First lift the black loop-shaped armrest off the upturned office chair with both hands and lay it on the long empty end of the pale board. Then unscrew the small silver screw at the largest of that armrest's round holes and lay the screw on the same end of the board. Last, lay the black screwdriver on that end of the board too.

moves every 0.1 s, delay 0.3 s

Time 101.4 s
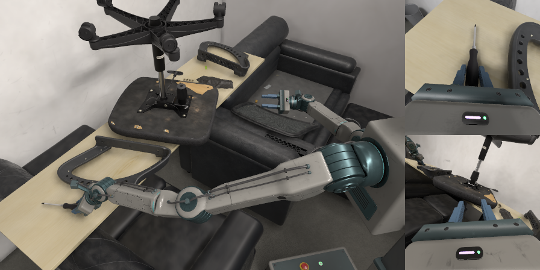C544 R571734554400498506506455589040e663718469 L373760420430571511516500599030e493696381

hold
hold
L503496499
hold
L503496499
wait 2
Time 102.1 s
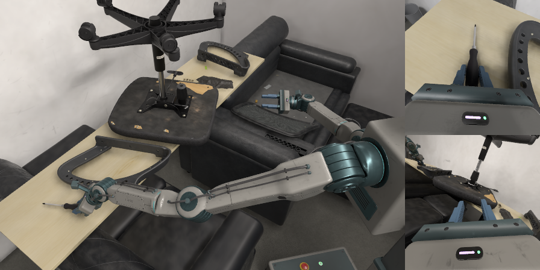C544 R571734554400498506506455589040e663718469 L373760420430571511516500599030e493696381

L503498499500500500520
hold
hold
hold
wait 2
L505488500
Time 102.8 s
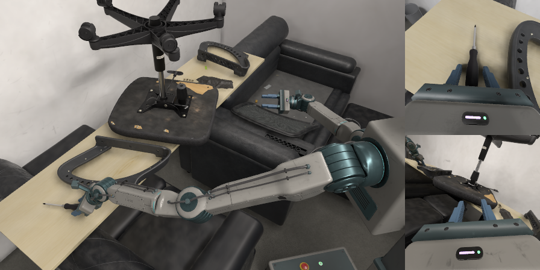C544 R571734554400498506506455589040e663718469 L373760420430571511516500599050e493696380

L510471502
L518456507
L528451516
L536453526
L540456533
R501499500 L538462533
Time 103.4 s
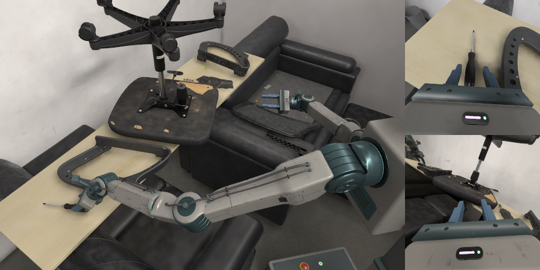C544 R571734554400498506506455589040e663718469 L377750422430570511516500599050e490688368

L527474523
hold
hold
hold
hold
